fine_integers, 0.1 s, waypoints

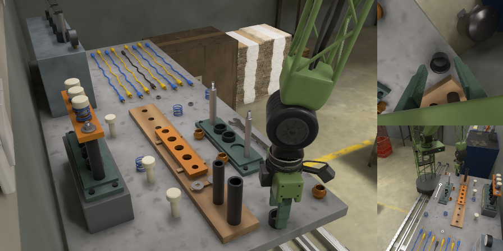R 694 110 25, 0 0 -100, -35 94 0, 53. Base. Camera 660 679 600, 32 -79 -53, -94 -35 -4
69389,11020,2542,-5642,30881,-28,5350,0,0,0

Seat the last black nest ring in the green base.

69389,11020,1942,-5899,30865,-32,5349,-5,5,2
